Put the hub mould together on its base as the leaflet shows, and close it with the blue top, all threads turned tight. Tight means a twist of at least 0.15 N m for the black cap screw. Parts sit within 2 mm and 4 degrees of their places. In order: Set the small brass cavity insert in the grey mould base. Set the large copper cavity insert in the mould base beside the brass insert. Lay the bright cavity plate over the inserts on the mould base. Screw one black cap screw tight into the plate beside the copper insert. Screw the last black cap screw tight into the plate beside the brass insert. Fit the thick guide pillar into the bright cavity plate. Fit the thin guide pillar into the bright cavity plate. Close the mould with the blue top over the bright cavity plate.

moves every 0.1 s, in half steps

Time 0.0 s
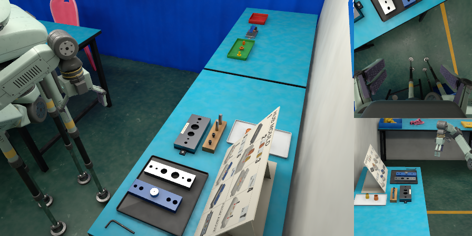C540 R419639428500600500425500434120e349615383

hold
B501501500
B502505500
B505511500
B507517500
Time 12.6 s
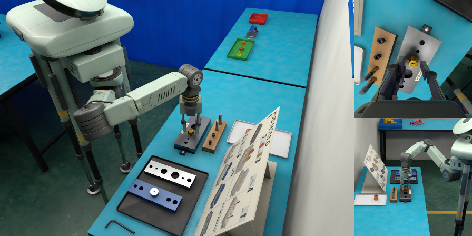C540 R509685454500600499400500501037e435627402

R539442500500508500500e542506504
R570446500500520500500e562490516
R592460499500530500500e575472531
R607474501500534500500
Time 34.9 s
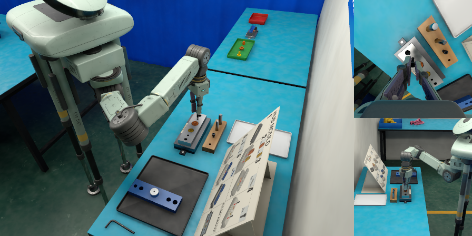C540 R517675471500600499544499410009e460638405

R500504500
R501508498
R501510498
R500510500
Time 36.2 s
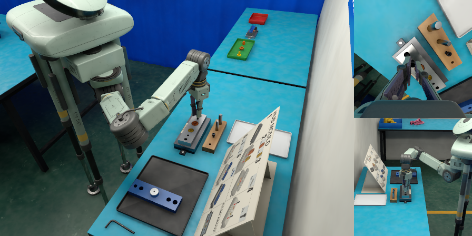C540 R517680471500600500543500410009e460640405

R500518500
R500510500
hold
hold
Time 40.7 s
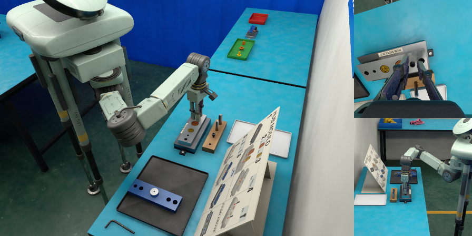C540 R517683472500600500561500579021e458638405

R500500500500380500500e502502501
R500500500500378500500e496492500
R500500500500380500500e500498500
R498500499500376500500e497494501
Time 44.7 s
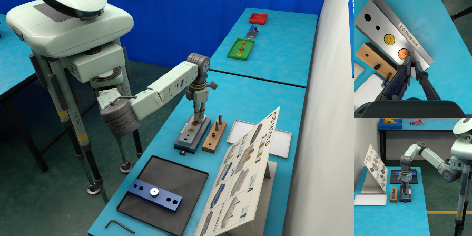C540 R517683472500600500469500595009e454628406

R502500501500620500500e501502498
R502500501500620500500e502500501
R503500499500622500500e502502501
R501500498500622500500e499496502
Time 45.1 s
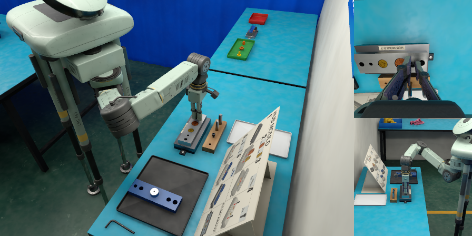C540 R517683472500600500553500585009e454629406

R501500498500622500500e501504498
R500500500500620500500e500500500
R501500498500622500500e502502501
R500500500500596500500
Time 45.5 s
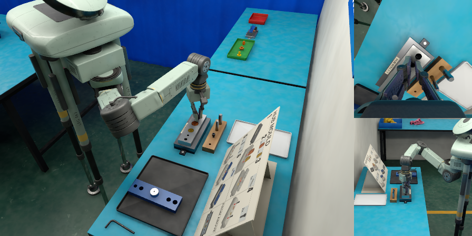C540 R517683471500600500599500514009e454629406

R500500500500548500500
R500500500500514500500
hold
hold
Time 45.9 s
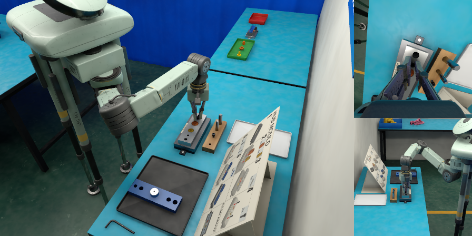C540 R517683471500600500600500492009e453627407

R500500500500500500512
hold
hold
hold
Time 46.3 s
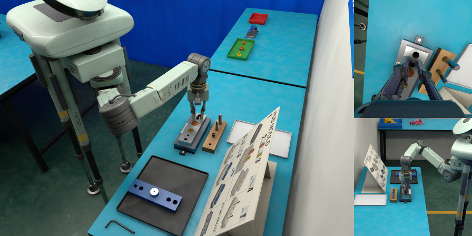C540 R517683471500600500600500492021e453627407

hold
hold
R500500500500474500500e509518496
R500500500500428500500
R500500500500394500500
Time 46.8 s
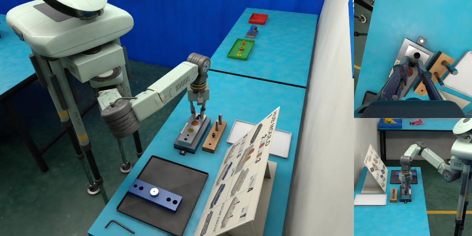C540 R517683471500600501599500515021e455631406

R500500500500380500500e523552493
R499500502500378500500e516536496
R499502502498378499500e508518498
R499500502498380499500e502500501
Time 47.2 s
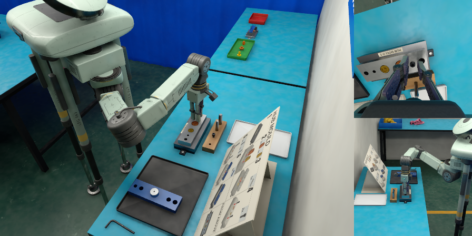C540 R517683471500600500561500579021e458638405

R499500502500380500500e500500500
R500500500500378500500e498498499
R498500499500380500500e500502500
R498500499500378500500e495490501
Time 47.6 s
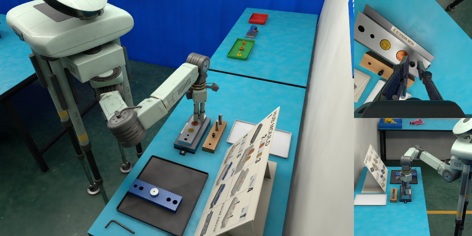C540 R517683472500600500479500598021e458638404

R500500500500380500500
R501500498500378500500e498498499
R500500500500380500500e501506498
R499500497500378500500e497496501
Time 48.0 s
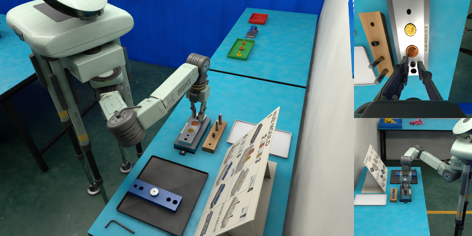C540 R517683471500600500412500548021e458638404

R500500500500378500500e503508499
R499500497500380500500e497496501
R500500500500378500500e500500500
R501500498500378500500e496488502
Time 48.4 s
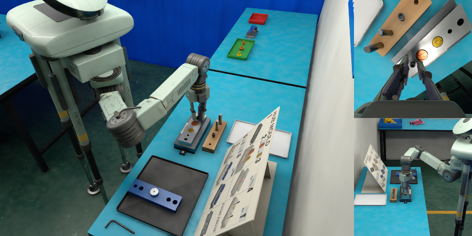C540 R516683471500600500412500453021e457638404

R500500500500378500500e503502502
R500500500500380500500e500500500
R502500501500378500500e506506501
R501500498500378500500e499494502
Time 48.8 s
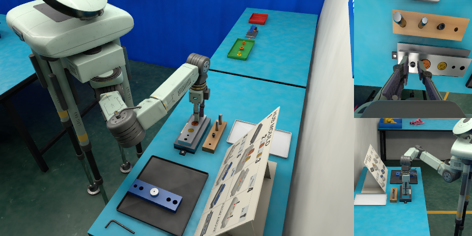C540 R517683471500600500479500402021e458638404

R500500500500376500500
R500500500500404500479
R502500501500450500500
hold
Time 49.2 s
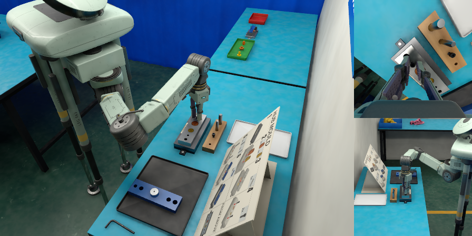C540 R517683471500600500543501410013e459642404

R500500500
hold
hold
R500500500500526500500
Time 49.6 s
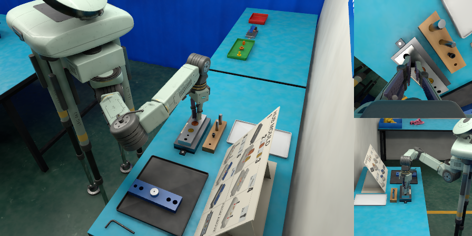C540 R517683471500600500543500410009e459642404

R500500500500572500500e485464502
R500500500498608499500
R500500500498618499500
R500500500500620500500
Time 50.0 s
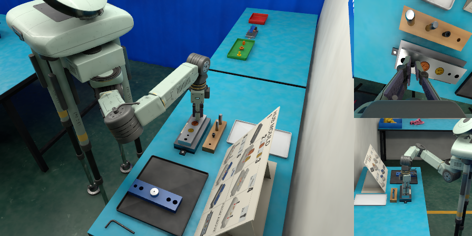C540 R517683471500600500489500401009e456633405

R500500500500620500500e487470506
R500500500500620500500e492482505
R500500500500622500500e500500500
R500500500500620500500e498500499
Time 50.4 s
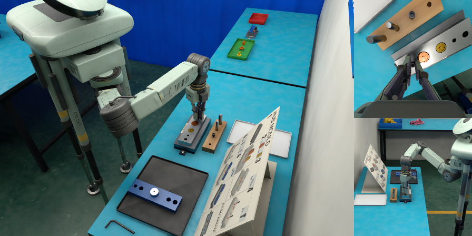C540 R516683471500600500417500444009e454629406

R500500500500622500500e502502501
R502500501500620500500e502502501
R502500501500620500500e502500501
R502500501500622500500e503504499
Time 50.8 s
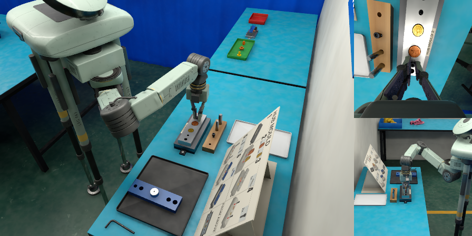C540 R516683471500600500407500538009e454629406

R502500501498620499500e502498501
R502500501500622500500e502500501
R502500501500622500500e502500501
R502500501500622500500e502500501
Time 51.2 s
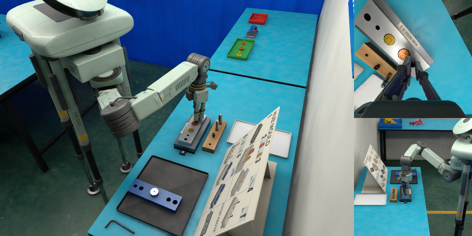C540 R517683472500600500469500595009e454629406

R502500501500622500500e503504499
R503500499500620500500e500498500
R503500499500620500500e503504499
R501500498500622500500e496492502
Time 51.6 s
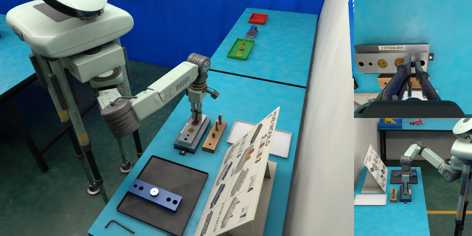C540 R517683472500600500552500585009e455629406

R501500498500624500500e499498502
R501500498500620500500e499496502
R501500498500622500500e502502501
R500500500500594500500
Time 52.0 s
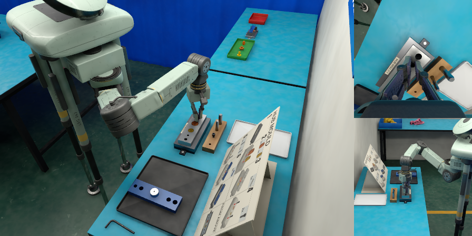C540 R517683471500600501599500514009e454629406

R500500500500548500500e499496502
hold
hold
hold
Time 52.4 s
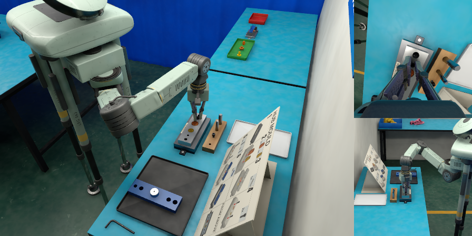C540 R517683471500600501600500492009e454628406

R500500500500500500512
hold
hold
hold
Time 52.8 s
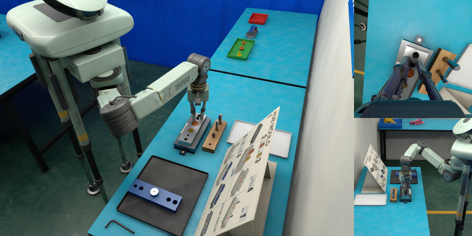C540 R517683471500600501600500492021e454628406

hold
hold
R500500500500474500500
R500500500500428500500
R500500500500392500500
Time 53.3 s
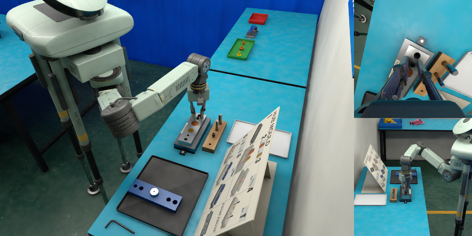C540 R517683471500600501600500506021e455631406

R502500501498382499500e525550494
R501500503498380499500
R499502502500378500500e508518498
R498500499500378500500e496494500
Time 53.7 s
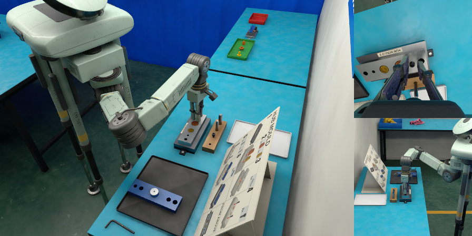C540 R517683472500600500552500585021e458639404

R498500499500380500500e496494500
R499500502500378500500e500500500
R500500500500378500500e500502500
R498500499500378500500e497500498
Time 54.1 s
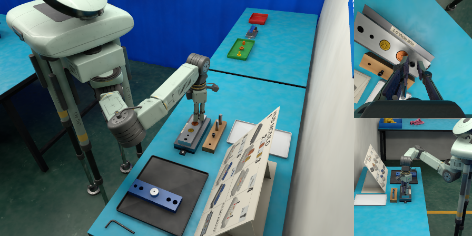C540 R517683472500600500469500595021e458638405

R498500499500378500500e500502500
R500500500500378500500e500498500
R500500500500378500500e500500500
R499500497500380500500e495490501
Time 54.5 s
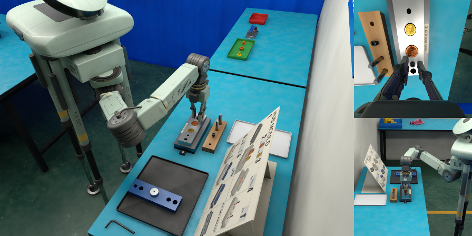C540 R516683472500600500407500537021e458638404

R499500497500378500500e500504500
R500500500500380500500e500500500
R502500501500380500500e504506500
R501500498500378500500e499494502
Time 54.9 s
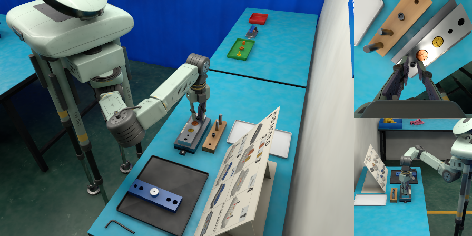C540 R516683471500600500412500453021e458638404

R501500498500378500500e503506499
R500500500500378500500e500498500
R502500501500380500500e504506500
R501500498500380500500e499496502
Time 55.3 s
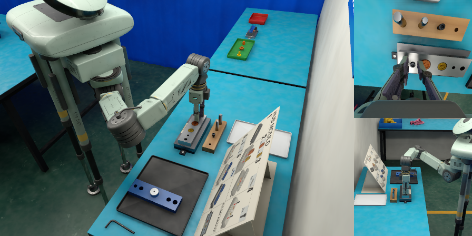C540 R517683471500600500469500405021e458638404

R500500500500378500500e503508499
R500500500500404500479
R500500500500450500500
R500500500500486500500
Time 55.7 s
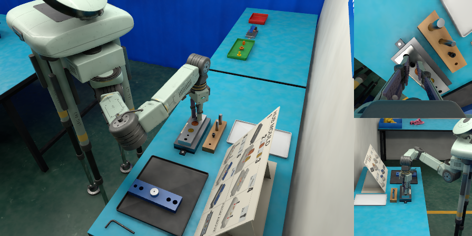C540 R517683471500600500543500410015e459641404

R500500500
hold
hold
R500500500500526500500
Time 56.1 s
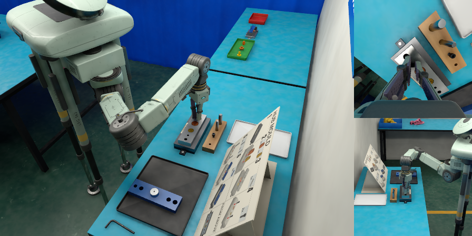C540 R517683471500600501543501410009e459641404

R500500500498572499500
R500500500498608499500e480448507
R500500500500620500500
R500500500500620500500
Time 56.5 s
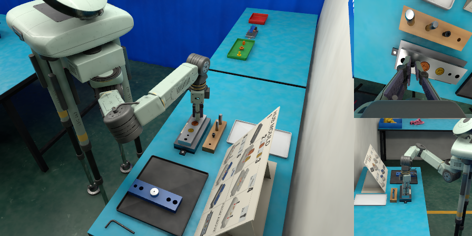C540 R517683471500600500489500401009e455633405

R500500500500618500500e491476507
R500500500500620500500e496490502
R500500500500622500500e500502500
R500500500500620500500e503504499
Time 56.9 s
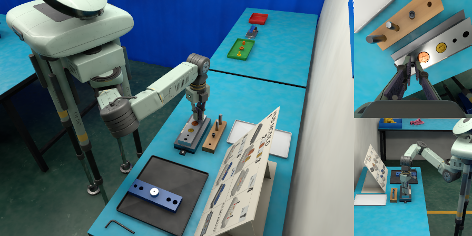C540 R516683471500600500412500453009e454629406

R502500501500622500500e502500501
R502500501500622500500e499494502
R502500501500620500500e498492503
R502500501500622500500e502500501
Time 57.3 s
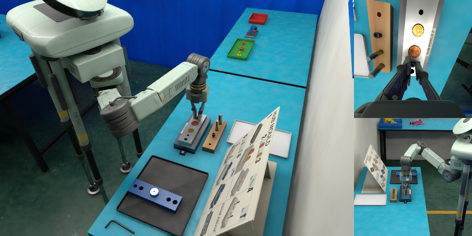C540 R516683471500600500407500537009e454628406

R502500501500622500500e498498499
R502500501500622500500e503504499
R502500501498622499500e501502498
R502500501500620500500e502500501
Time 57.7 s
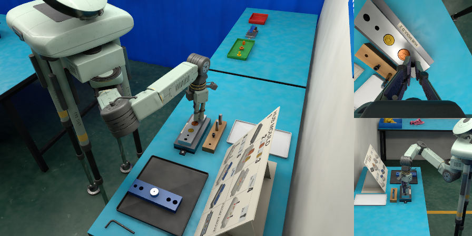C540 R517684472500600500470500595009e454629406

R502500501500620500500e503504499
R503500499500620500500e501496503
R503500499500622500500e503504499
R501500498500622500500e500500500
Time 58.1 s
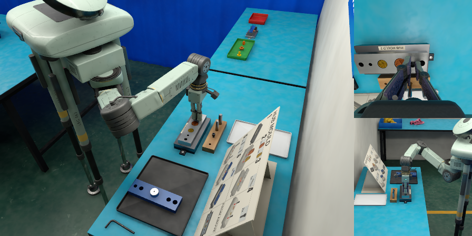C540 R517684472500600500553500585009e454629406

R501500498500622500500e501504498
R501500498500620500500e500502500
R501500498500620500500e499498502
R500500500500596500500
